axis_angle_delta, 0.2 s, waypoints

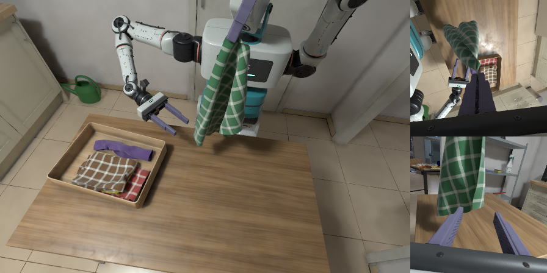R 323 -210 160, 48 87 -14, 88 -48 0, 64. L 335 -62 550, 21 -29 -93, 97 -4 23, 3. Base. Camera 829 -77 800, -59 -3 -80, -14 99 6

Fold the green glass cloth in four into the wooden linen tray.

right position: 0.2 0.2 0.0
left position: 0.0 0.1 0.1; rotation: 0.37 0.46 -0.81 0.1; gripper: 0.0
base: 0.0 0.0 0.0
